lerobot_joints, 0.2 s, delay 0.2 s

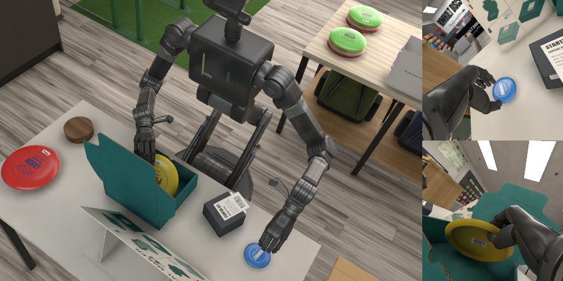R joints 8 22 -26 118 46 -20 -21, 466 -19 145, 62 56 -55, 41 37 83, 0, tips 15 38 122, 23 52 124, 4 52 124, -12 52 118, -27 52 109. L joints -3 49 22 105 57 -65 -7, 438 477 77, 14 -1 -99, -99 8 -14, 45, tips 15 -17 124, 21 -77 126, 4 -77 125, -12 -77 122, -28 -79 109. Torso joints 277. Base. Camera 1132 542 1378, -56 -28 -78, -55 83 10
{"right_j1.pos": 8.4, "right_j2.pos": 21.6, "right_j3.pos": -25.5, "right_j4.pos": 118.1, "right_j5.pos": 46.4, "right_j6.pos": -19.8, "right_j7.pos": -21.1, "right_grip.pos": 0, "right_thumb_x.pos": 15.1, "right_thumb_y.pos": 37.8, "right_thumb_z.pos": 122.5, "right_index_x.pos": 22.6, "right_index_y.pos": 51.6, "right_index_z.pos": 124.5, "right_middle_x.pos": 4.0, "right_middle_y.pos": 51.9, "right_middle_z.pos": 123.7, "right_ring_x.pos": -11.8, "right_ring_y.pos": 51.8, "right_ring_z.pos": 118.5, "right_little_x.pos": -27.2, "right_little_y.pos": 52.2, "right_little_z.pos": 109.2, "left_j1.pos": -3.1, "left_j2.pos": 48.8, "left_j3.pos": 21.6, "left_j4.pos": 105.1, "left_j5.pos": 56.8, "left_j6.pos": -65.1, "left_j7.pos": -7.1, "left_grip.pos": 47, "left_thumb_x.pos": 15.2, "left_thumb_y.pos": -16.9, "left_thumb_z.pos": 124.1, "left_index_x.pos": 21.0, "left_index_y.pos": -77.0, "left_index_z.pos": 125.6, "left_middle_x.pos": 4.0, "left_middle_y.pos": -76.9, "left_middle_z.pos": 125.1, "left_ring_x.pos": -12.5, "left_ring_y.pos": -77.4, "left_ring_z.pos": 121.7, "left_little_x.pos": -27.5, "left_little_y.pos": -79.4, "left_little_z.pos": 109.1, "t1.pos": 277.1, "forward.pos": 0.0, "left.pos": 0.0, "turn_left.pos": 0.0}

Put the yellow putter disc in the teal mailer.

{"right_j1.pos": 7.3, "right_j2.pos": 18.7, "right_j3.pos": -21.6, "right_j4.pos": 120.8, "right_j5.pos": 41.6, "right_j6.pos": -33.1, "right_j7.pos": -18.2, "right_grip.pos": 4, "right_thumb_x.pos": 15.2, "right_thumb_y.pos": 36.3, "right_thumb_z.pos": 122.6, "right_index_x.pos": 21.1, "right_index_y.pos": 55.1, "right_index_z.pos": 124.9, "right_middle_x.pos": 3.8, "right_middle_y.pos": 53.6, "right_middle_z.pos": 123.8, "right_ring_x.pos": -11.8, "right_ring_y.pos": 54.3, "right_ring_z.pos": 118.6, "right_little_x.pos": -27.2, "right_little_y.pos": 54.8, "right_little_z.pos": 109.2, "left_j1.pos": -3.1, "left_j2.pos": 48.7, "left_j3.pos": 21.5, "left_j4.pos": 105.0, "left_j5.pos": 56.7, "left_j6.pos": -65.0, "left_j7.pos": -7.1, "left_grip.pos": 47, "left_thumb_x.pos": 15.1, "left_thumb_y.pos": -17.0, "left_thumb_z.pos": 123.9, "left_index_x.pos": 21.0, "left_index_y.pos": -77.2, "left_index_z.pos": 125.8, "left_middle_x.pos": 4.0, "left_middle_y.pos": -76.9, "left_middle_z.pos": 125.1, "left_ring_x.pos": -12.5, "left_ring_y.pos": -77.2, "left_ring_z.pos": 121.7, "left_little_x.pos": -27.5, "left_little_y.pos": -79.7, "left_little_z.pos": 109.1, "t1.pos": 277.9, "forward.pos": -0.1, "left.pos": -0.1, "turn_left.pos": 0.0}
